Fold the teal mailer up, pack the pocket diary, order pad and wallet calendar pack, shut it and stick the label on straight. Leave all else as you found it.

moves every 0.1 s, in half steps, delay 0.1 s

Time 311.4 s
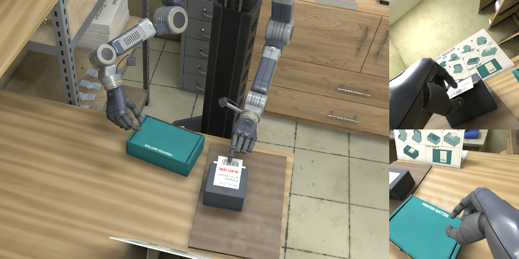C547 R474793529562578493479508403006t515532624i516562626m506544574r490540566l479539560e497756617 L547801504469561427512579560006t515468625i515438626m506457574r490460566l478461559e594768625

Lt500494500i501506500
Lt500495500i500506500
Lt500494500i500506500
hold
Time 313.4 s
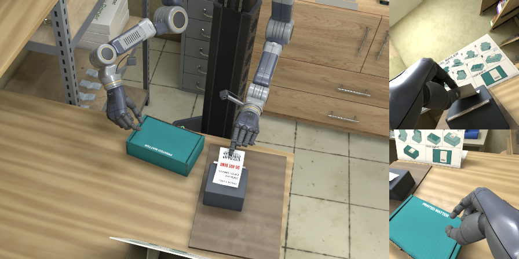C547 R475793529562578493479508403006t515532624i516562626m506544574r490540566l479539560e497756617 L546788501469561427512579561000t515455622i517447625m506455563r490459557l478459551e593768625

L498438484
L494436489
L487440496
L480450503500502500500
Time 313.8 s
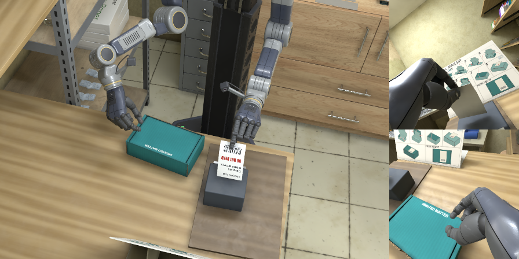C547 R474793529562578493479508403006t515532624i516562626m506544574r490540566l479539560e497756617 L545775497469561427512579561000t515455622i517447625m506455563r490457556l478458551e591769623

L475470509
L472490516500502500500
L474498517
L472498520498502500500
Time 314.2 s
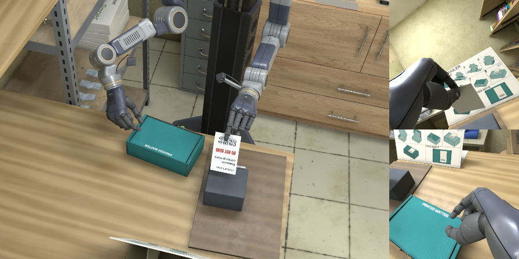C547 R474793529562578493479508403006t515532624i516562626m506544574r490540566l479539560e497756617 L539770499468561428513578561000t515455622i517447625m506455563r490457556l478458551e589769623

L472498520
L467500522500502500500
L455502528500504500500t505474486i507533479
L444504535500508502500
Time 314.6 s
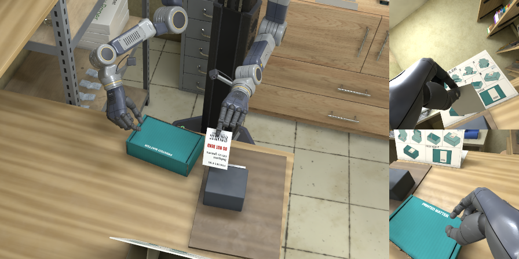C547 R474793529562578493479508403006t515532624i516562626m506544574r490540566l479539560e497756617 L532770503467561428514578560000t515455622i517447625m506455563r490457556l478458551e585768627

L437506540500510502500
L424508548500512500500
L416510553498512500500
L410514556498512500500
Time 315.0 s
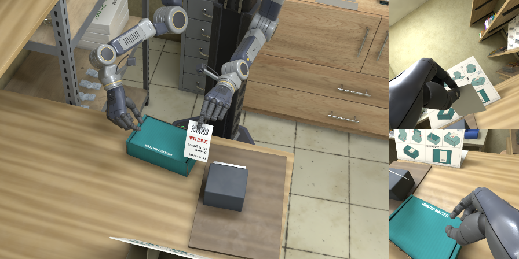C547 R474793529562578493479508403006t515532624i516562626m506544574r490540566l479539560e497756617 L517771513461561431518578559000t515455622i517447625m506455563r490457556l478458551e574766634

L412516554500512500500
L416518549500512500500
L425518542498512500500
L446514531
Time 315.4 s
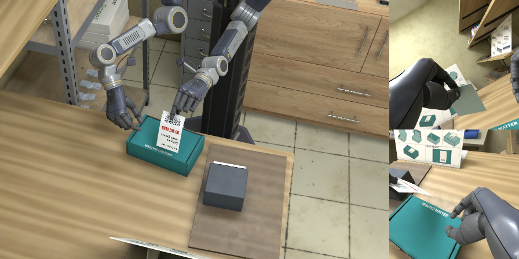C547 R474793529562578493479508403006t515532624i516562626m506544574r490540566l479539560e497756617 L497775524455561435524579557000t515455622i517447625m506455563r490457556l478458551e560759641

L468508520500504502500
L487504512
L499500504500502500500
L502500502
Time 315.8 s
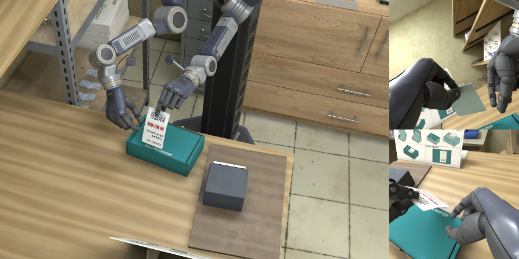C547 R474793529562578493479508403006t515532624i516562626m506544574r490540566l479539560e497756617 L490777527453560436525579556000t515455622i517447625m506455563r490457556l478458551e557757642

hold
hold
hold
L502500504
L504500503
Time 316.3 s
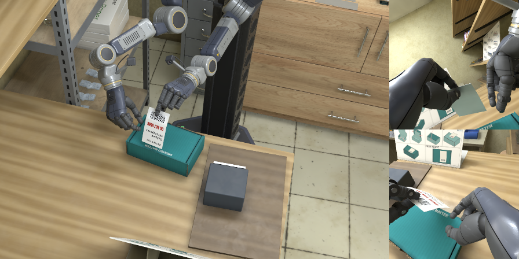C547 R474793529562578493479508403006t515532624i516562626m506544574r490540566l479539560e497756617 L490777527453561436525579556000t515455622i517447625m506455563r490457556l478458551e557757642

hold
hold
hold
R502498504 L502510502
R503498508 L502520502
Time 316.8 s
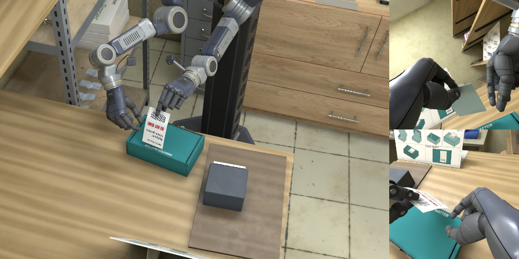C547 R474793529562578493479508403006t515532624i516562626m506544574r490540566l479539560e497756617 L491778527453560436525579556000t515455622i517447625m506455563r490457556l478458551e557757642

R501498510 L500526502
R501496508 L501528506t506474486i508534478e482492500
L508528517e489490509
L514526526e498490516
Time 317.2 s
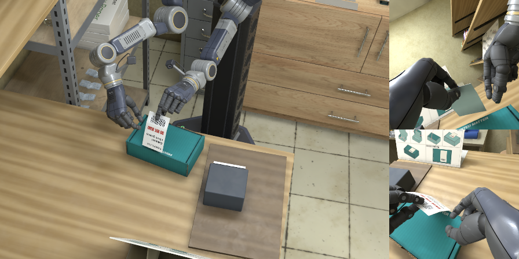C547 R474792530562578493479508403006t515532624i516562626m506544574r490540566l479539560e497756618 L491784528453560436525579556000t515455622i517447625m506455563r490457556l478458551e554756643

L514524530
L514524530
L514526528
L511530525
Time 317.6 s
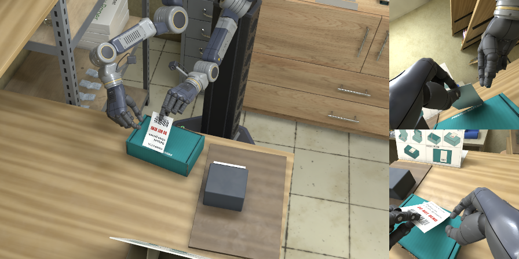C547 R474792531562578493479508403006t515532624i516562626m506544574r490540566l479539560e497756618 L494790534453560436525579556000t515455622i516447625m506455563r490457556l478458551e555753647

L509528521
L508524515
L505514509
hold
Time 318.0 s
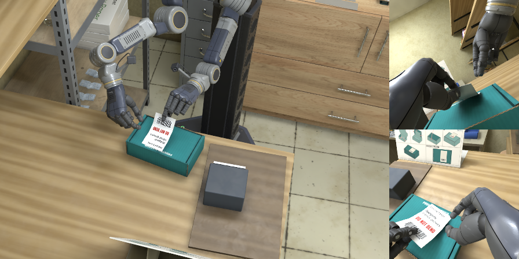C547 R474792530562578493479508403006t515532624i516562626m506544574r490540566l479539560e497756618 L495796538453561436525579556000t515455622i516447625m506455563r490457556l478458551e555753648

hold
hold
hold
hold
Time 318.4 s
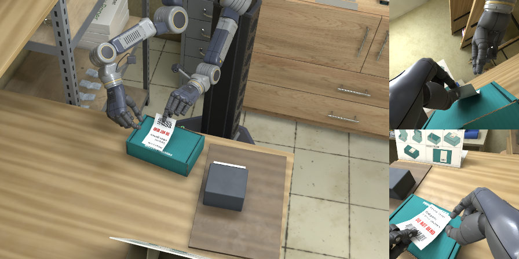C547 R474792530562578493479508403006t515532624i516562626m506544574r490540566l479539560e497756618 L495796538453561436525579556000t515455622i516447625m506455563r490457556l478458551e555753648

R502500502 Lt506475487
hold
hold
hold
L500506502500498500500
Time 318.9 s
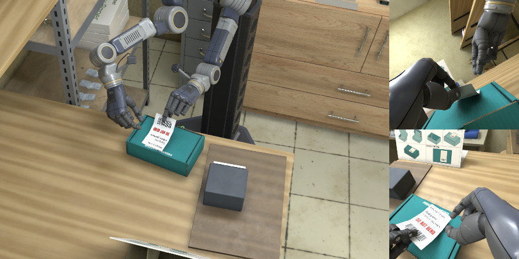C547 R475793530562578493479508403006t515532624i516562626m506544574r490540566l479539560e497756618 L495796538453561436525579556000t515455623i516447625m506455563r490457556l478458551e555753648

L499514504500494500500
L499520504500492500500
L496520502500490500500
L498518502500492500500
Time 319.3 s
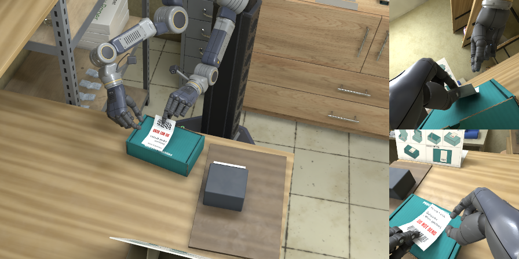C547 R475793530562578493479508403006t515532624i516562626m506544574r490540566l479539560e497756618 L495799539456561434523579557000t515455623i516447625m506455563r490457556l478458551e549750647

L499516504500494500500
hold
L502502502500498500500
hold
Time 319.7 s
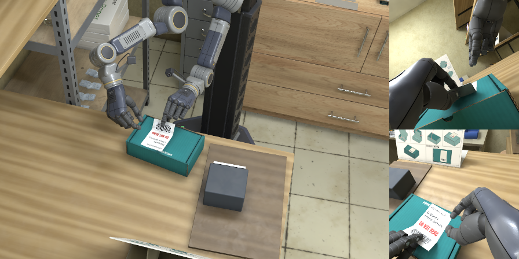C547 R474793530562578493479508403006t515532624i516562626m506544574r490540566l479539560e497756618 L494802539459561432521579558000t515455623i516447625m506455563r490457556l478458551e547749646

hold
L502498502500498500500
L502496502500494500500
hold
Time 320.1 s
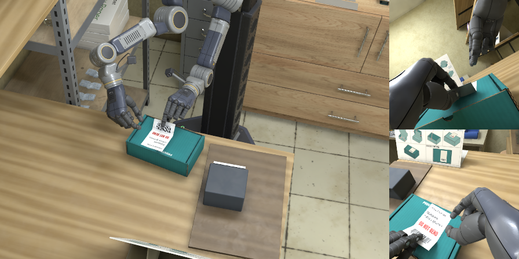C547 R475793530562578493479508403006t515532624i516562626m506544574r490540566l479539560e497756618 L495802539460561431520579558000t515455623i516447625m506455563r490457556l478458551e545748646

L502498502
hold
hold
R513504494
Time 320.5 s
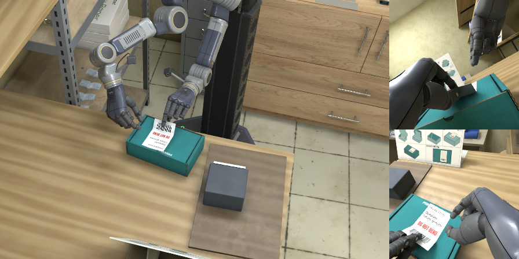C547 R474793530562578493479508403006t515532624i516562626m506544574r490540566l479539560e497756618 L495802539461561431519579559000t515455623i516447625m506455563r490457556l478458551e545748647

R529512488
R546522480
R555530475
R546528480
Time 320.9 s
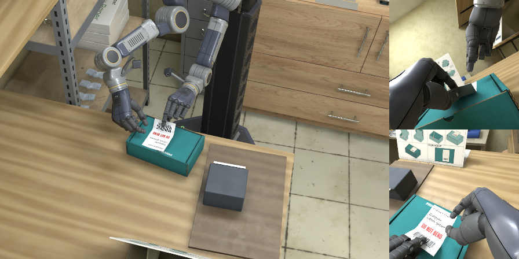C547 R482797527562578493479508403006t515532624i516562626m506544574r490540566l479539560e500756618 L495802539461561431519579559000t515455623i516447625m506455563r490457556l478458551e545748647

R531524488
R516524496
R506522501
R500520502
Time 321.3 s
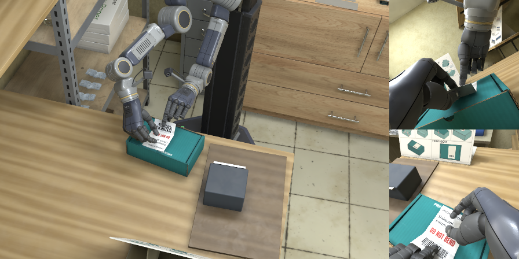C547 R487803524562578494479509403006t515532624i516562626m506544574r490540566l479539560e500757619 L495802539461561431519579559000t515455623i516447625m506455563r490457556l478458551e545748647

R500518502
R501514504i499502500
hold
Rt501502500i499499500
